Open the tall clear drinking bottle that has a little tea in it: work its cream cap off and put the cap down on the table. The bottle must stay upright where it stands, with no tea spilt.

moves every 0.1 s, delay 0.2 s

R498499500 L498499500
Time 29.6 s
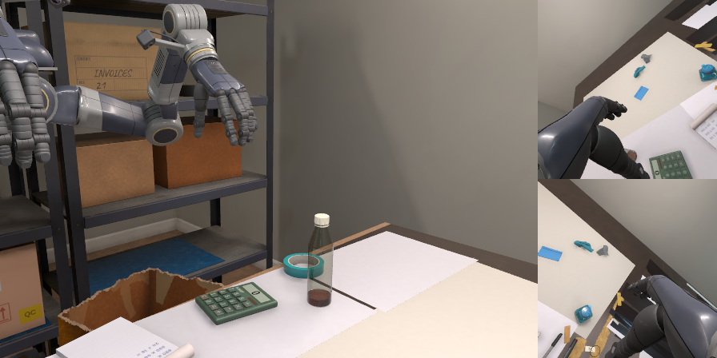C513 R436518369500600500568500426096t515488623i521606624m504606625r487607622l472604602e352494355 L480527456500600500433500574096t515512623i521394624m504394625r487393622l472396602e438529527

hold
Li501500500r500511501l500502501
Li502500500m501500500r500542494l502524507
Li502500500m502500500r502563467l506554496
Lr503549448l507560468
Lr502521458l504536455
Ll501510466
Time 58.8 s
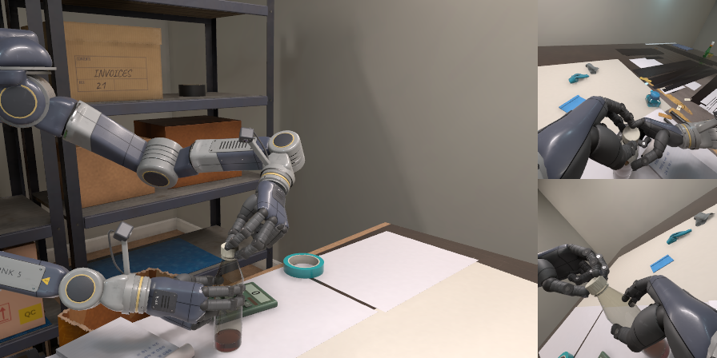C513 R485593434568525569572498431040t521522624i525578625m507577625r490542556l478541551e356567412 L488573435435571473462500593018t513467622i528437623m505432624r490460561l479461555e443550502

L500502502501489500500r500499497l500500498
L500503502501485500500
L500503502501484500500t514451466i494528487m500533481r500499498l500499499
L500503502501483500500
L500504502501482500500e479516513
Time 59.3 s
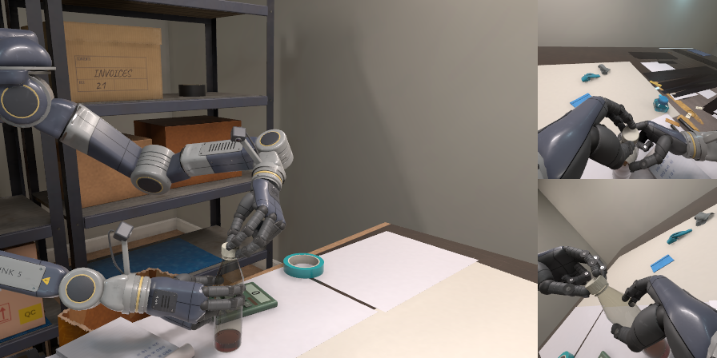C513 R485593434568525569572498431040t521523624i525578625m507577625r490542556l478541551e356567412 L488572436440571462447501585017t509466622i526437624m505431625r490459558l479461553e438555506

L500504503501482500500t516451466i495528486m500534480r499499499l500499499
L500504503501481500500
L500505503501481500500
L500504502501482501500t520452467m500536479r500499499l500499499
L500504501501487501500
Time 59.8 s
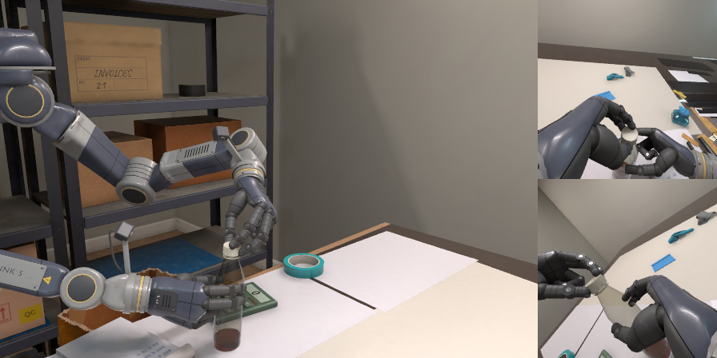C513 R485593435567525570573497432040t521523624i525579625m507578625r490542556l478541551e357566412 L487572436455571446424501565016t507464621i525438625m504430625r490458556l478459551e427563512

hold
L502504500500497500500t522454468i494528485m499537477r500499500
hold
L502504500500497500500t523454468i494529484
L501505501500493500500
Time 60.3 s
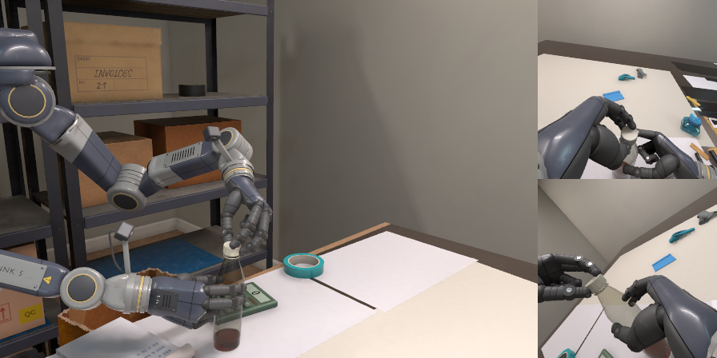C513 R485593435566525571573497432040t521523623i525579626m507578625r490542556l478541551e357566411 L487572437461571441417501556015t506463620i526438625m506429626r490457556l478458550e422567513

L500507502500488500500
L500508502500485501500i493530483m498538476e481512501
L500510502501484501500
L500511503501483501500
L500511503501483501500t517456470i492526487m498534483
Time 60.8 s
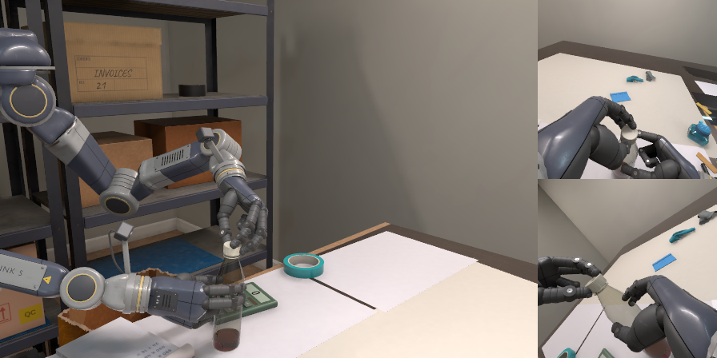C513 R485593435566525571574497432040t521524623i525580626m507579626r490542556l478541551e357566411 L487572437470571436410501544014t506461619i527438625m506428626r490457556l478458550e417570513

L501511502501484501500
L502511502500486501500t518460473m497536482
L502510501500490501500
L503510501
hold
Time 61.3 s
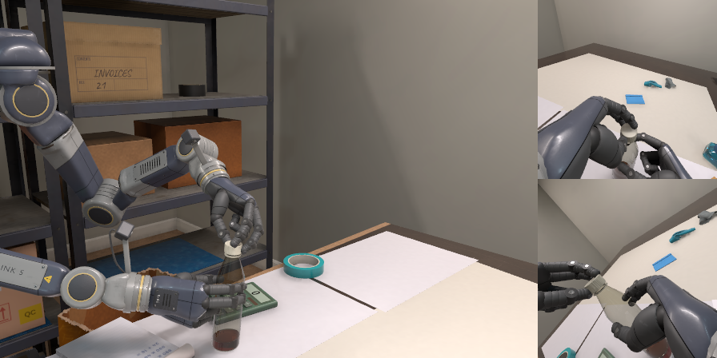C513 R485593436566525571573497432040t521524623i525580626m507579626r490542556l478541551e357566412 L486573438486571431402502521009t503455616i529438625m509425627r490457556l478458550e408576510

hold
Lt518467480i491522489m496535483
Lt517472485i492519491m496532485
Lt517475488i493517492m497530487
Lt517477490i494517492m499529487
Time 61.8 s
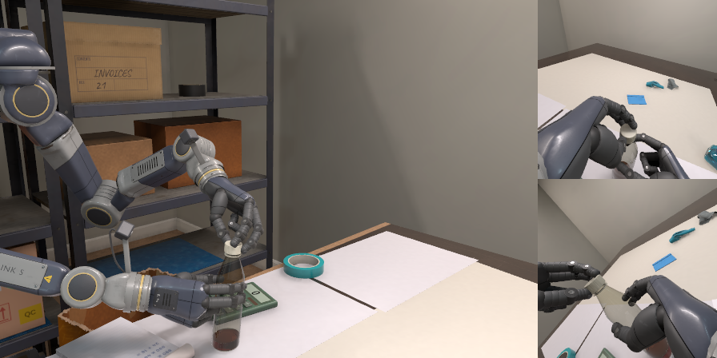C513 R485593436566525570573497432040t521524623i525580626m507579626r490542556l478541551e357566412 L486572438487571430402502520009t501455616i527438625m507425627r490457556l478458550e407577510

Lt517479491i494515493m498528488
Lt517480492
Lt516480493i494514494m498526489
Lt516481493
L504511501501499502500t516482494i494513495m498525490
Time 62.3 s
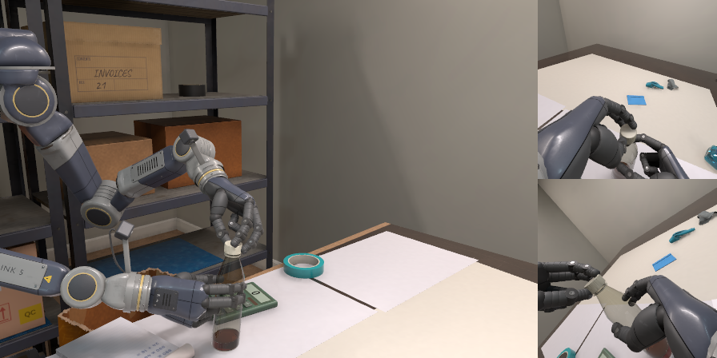C513 R485593436566525570573497432040t521524623i525580626m507579626r490542556l478541551e357566412 L486572438487571430402502520010t501456616i527438625m507425627r490457556l478458550e407577510

L505510500501506502500t516483494
L507509499502513502500t512487496i496510496m498519493
L507507498501516501500t504495499i498504499m501507499
L507505498501517501500t498500499i500499500m502498500
L505502497501517501500t497500499i500498500m501497500e524482505
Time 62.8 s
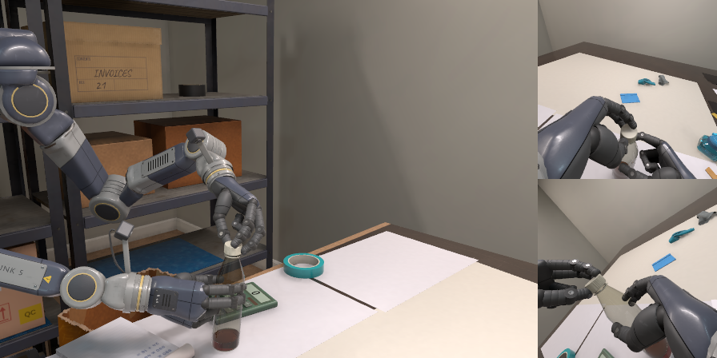C513 R485593436567525570573497432040t522524623i524580626m507579626r490542556l478541551e357566412 L486572437477571434406501534012t503458618i528437625m507425627r490457556l478458550e411574512

L504501497501517501500t497501499i500497500m500496500
L503500498500518500500t500504500i500495500m500496500
L502499497500518500500t507520505i500484500m499491499r500500503l500501501
L501500497500518500500t510522506i497481500m499496498r500502506l501502505
L501500498500516500500t510517505i495487500m499502499r500504505l501503505
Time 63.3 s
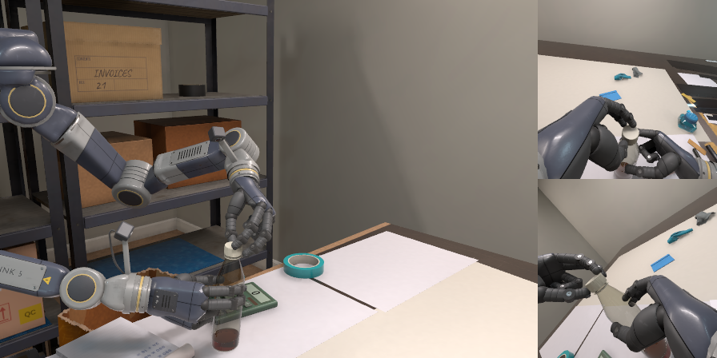C513 R485593435567525570572498431040t523523623i524579626m507578625r490542556l478541551e356567412 L488572436456571445422500563022t501463618i528433625m508420627r490457556l478458550e424565513

L501500498500513500500t507508502i497498500m499505499r500502505l501501505
L500499498500510500500i499503500r500501505l500500504
Lr500499503
L500500500500502500500t501501500i500502500r500500502
Ll501500501
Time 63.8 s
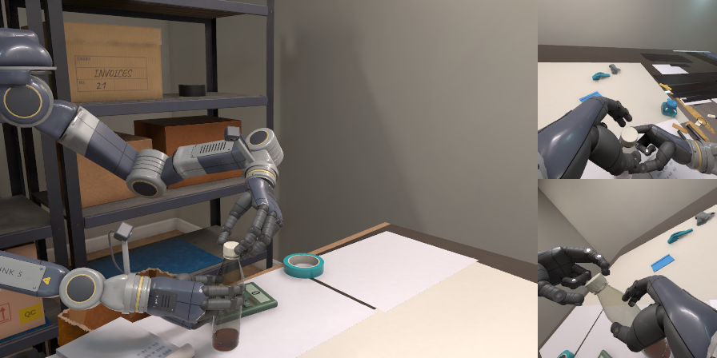C513 R485593435567525570572497431040t523523623i524579626m507578625r490542556l478541551e356567412 L488572436444571458440500580049t514484624i524420625m506421625r490460565l478461558e434558509

hold
L500500501
L502500502497499503500
L504499505494498507500
L506500507491498511500
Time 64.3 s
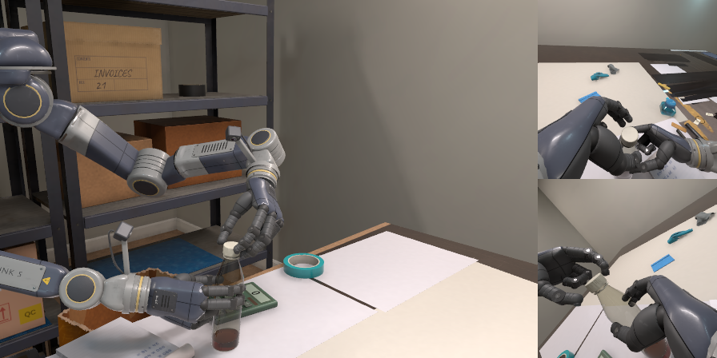C513 R485593435567525570572497431040t523523623i524579626m507578625r490542556l478541551e356567412 L488572436443571458441500581049t514485624i524421625m506421625r490460566l479461559e435557508

L508500508489498513500
L508500509489497513500e505497496
L508501510489497513500
R494517501499500503500 L507502511489498514500
R493517501498500502500 L506503511489498514500
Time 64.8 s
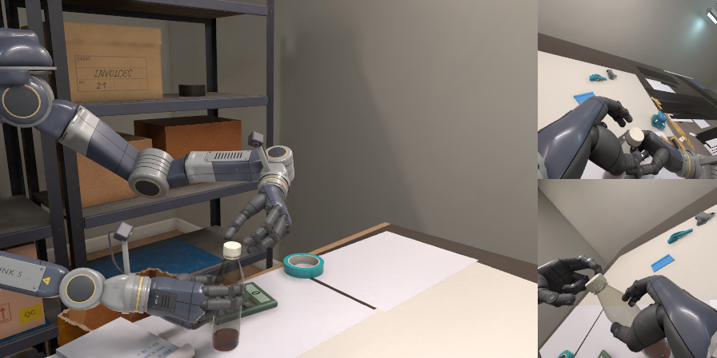C513 R485593435567525570572497431040t523523623i524579626m507578625r490542556l478541551e356567412 L492571440432548444437501578049t514485624i524421625m506421625r490460566l479461559e436557506

R493517502498501501500 L505504511489497514500
R493517502498501501500 L504506510489497513500
R493517502498500501500 L502506509491498511500
R493517501498500501500 L501505506493499508500
L500502502496499504500
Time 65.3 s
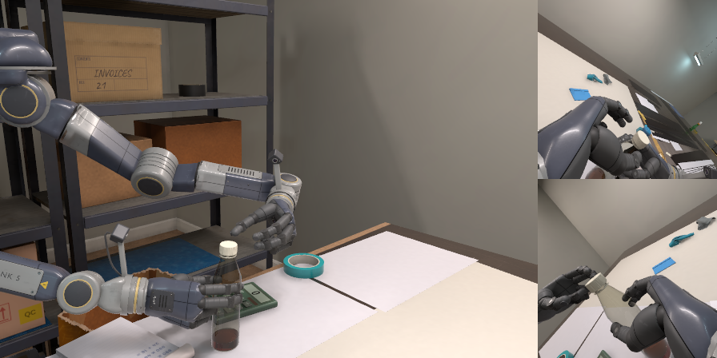C513 R483593436569524569572492431040t523523623i524579626m507578625r490542556l478541551e354568415 L495572445427517434433501574049t514485624i524421625m506421625r490460566l479461559e439556502

L499501500
R496516501499500504500
hold
hold
L500500500t501503501i499496501m500505498
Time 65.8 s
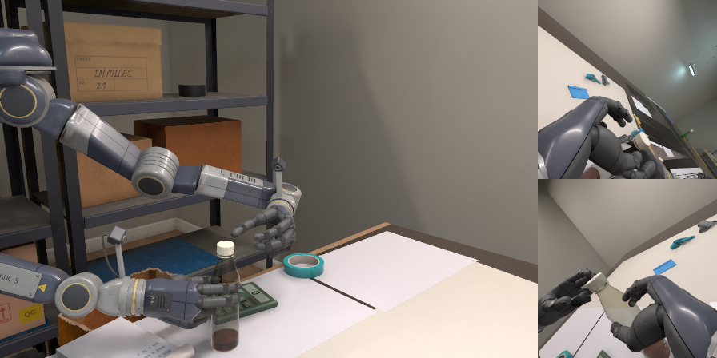C513 R483593436569524568572489431040t523523623i524579625m507577625r490542556l478541551e354569416 L495573446427509433432501574049t514485624i524421625m506421625r490460566l479461559e440555500

Lt501511502i497487502m499518488
Lt500520501i494479500m499530471
Lt500522498i493480497m500528459
Lt500515497i494488497m501514467
Lm501505481
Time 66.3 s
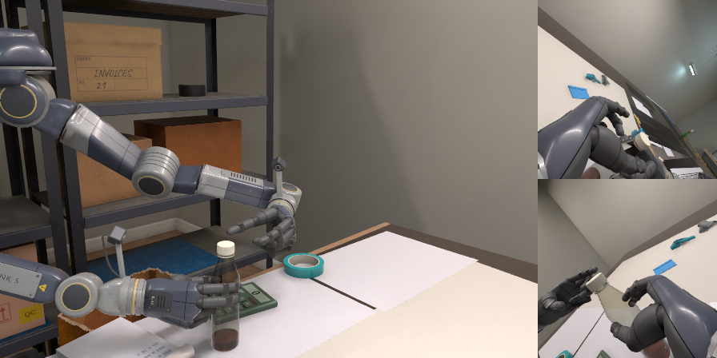C513 R483593436569524568572489431040t523523623i524579625m507577625r490542556l478541551e354568416 L495573446427509433432501574061t515501626i519402626m505448603r490460566l479461559e440555500

Li499497499m500501492
hold
Lt500501500m500500498
L499500499t500490501i500506502
L496500496t500484502i500512502
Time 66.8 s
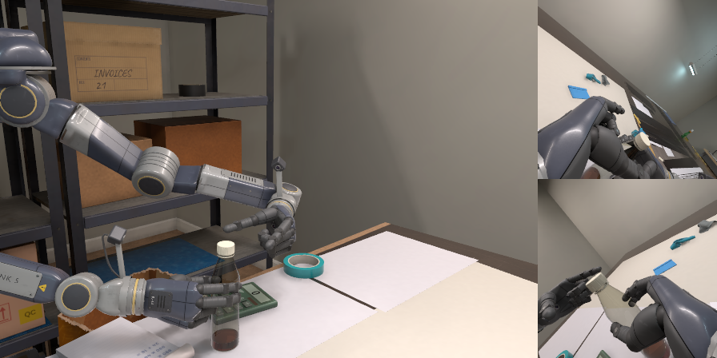C513 R483593436569524568572489431040t523523623i524579625m507577625r490542556l478541551e354568416 L495573446427509433432501574072t515512623i515394624m506457575r490460566l479461559e440555500

L493501493t500486501i500512501
L490501491i500511499
L489502489t500496500i500510500
L490502489t500500498i500513500
L491501490t500499498i500506500
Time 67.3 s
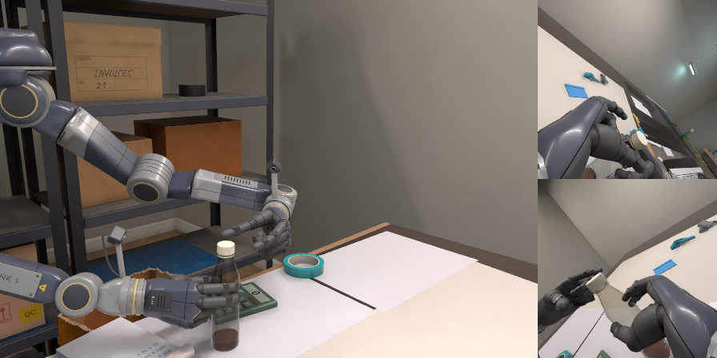C513 R483593436569524568572489431040t523523623i524579625m507577625r490542556l478541551e354569416 L492573443427510433432501574047t515495627i515411625m506457574r490460566l479461559e437559501

L491501491t500492499i500505500e492507503
L492501493t500490500
L494501494t500496500i500508499
L495501495t500501500i500501500
Lt500497500i500503500
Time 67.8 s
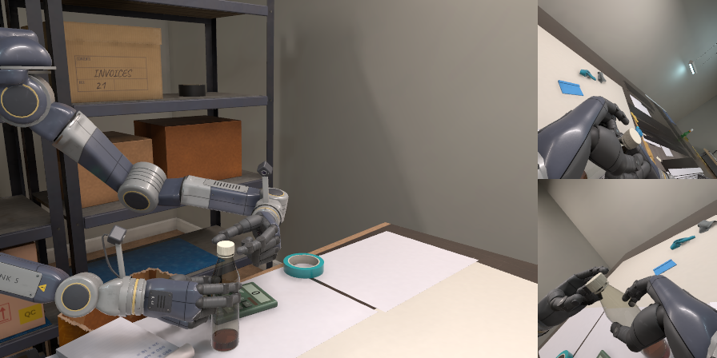C513 R483593436569524568572489431040t523523623i524579625m507577625r490542556l478541551e354568416 L487574438427509433432501574034t515487624i515421625m506457574r490460566l479461559e432564501

Lt501482498i501514498m500500498r500500498l500500499
Lt500497500i500498500m500500501r500499500l500500501
Lm500500501r500500501l500500501
Lr500500501
Lt500499500i500501500
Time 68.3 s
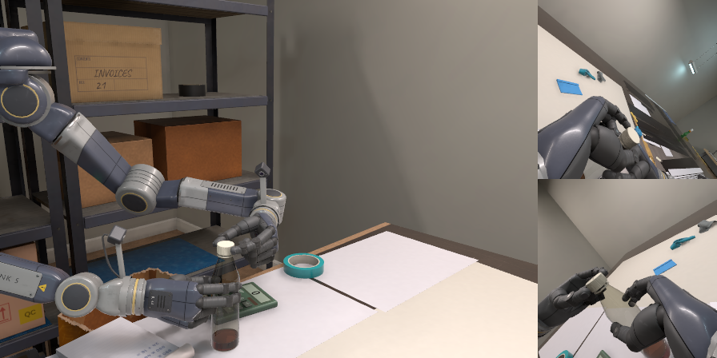C513 R483593436569524568572489431040t523523623i524579625m507577625r490542556l478541551e354568416 L486574437427509433432501574023t515480624i516427625m506457574r490460565l479461559e430565501

Lt500489500i500512500
Lt500487500
Lt500488500i500511500
Lt501490497i501510497m500500499r500500499l500500499
Lt504467486i506533485m500500497r500500497l500500497
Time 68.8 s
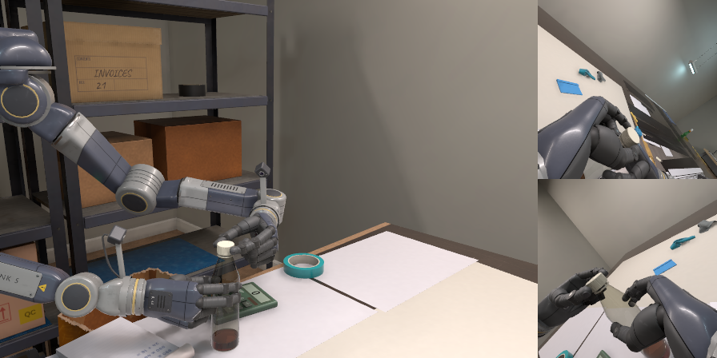C513 R483593436569524568572489431040t523523623i524579625m507577625r490542556l478541551e354568416 L486574437427509433432501574015t515474625i515432626m506457574r490460566l479461560e431565501

Lt507449469i510549468
Lt509445463i512551462m500500497r500500497l501500497
Lt509444462i513552461m500500497r500500497
Lt508449465i513556459m500500497r500500497l501499498
Lt507454469i514560459m500500497r500500497l500499498
